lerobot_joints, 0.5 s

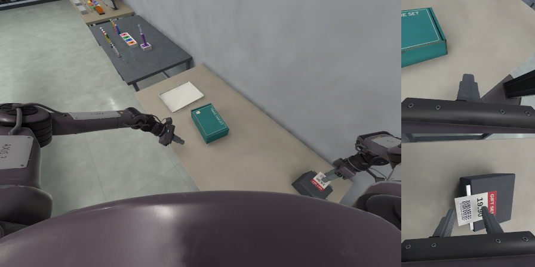R joints 60 65 -126 32 -55 54 -143, 257 -654 92, -18 30 -94, -48 80 35, 50. L joints 79 38 -123 81 -22 35 49, 471 81 140, -15 -70 -70, -99 11 10, 0. Torso joints 934. Base. Camera 124 -6 790, 52 -2 -85, -5 -100 0
{"right_j1.pos": 60.1, "right_j2.pos": 65.2, "right_j3.pos": -126.5, "right_j4.pos": 32.1, "right_j5.pos": -54.6, "right_j6.pos": 53.9, "right_j7.pos": -143.2, "right_grip.pos": 46, "left_j1.pos": 79.4, "left_j2.pos": 38.1, "left_j3.pos": -123.1, "left_j4.pos": 80.7, "left_j5.pos": -21.8, "left_j6.pos": 34.9, "left_j7.pos": 48.6, "left_grip.pos": 0, "t1.pos": 934.4, "forward.pos": 0.0, "left.pos": 0.0, "turn_left.pos": 0.0}

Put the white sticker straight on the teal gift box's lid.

{"right_j1.pos": 65.4, "right_j2.pos": 71.9, "right_j3.pos": -123.0, "right_j4.pos": 42.1, "right_j5.pos": -58.9, "right_j6.pos": 45.1, "right_j7.pos": -145.0, "right_grip.pos": 46, "left_j1.pos": 79.4, "left_j2.pos": 38.0, "left_j3.pos": -123.1, "left_j4.pos": 80.6, "left_j5.pos": -21.8, "left_j6.pos": 35.0, "left_j7.pos": 48.6, "left_grip.pos": 0, "t1.pos": 934.4, "forward.pos": 0.0, "left.pos": 0.0, "turn_left.pos": 0.0}
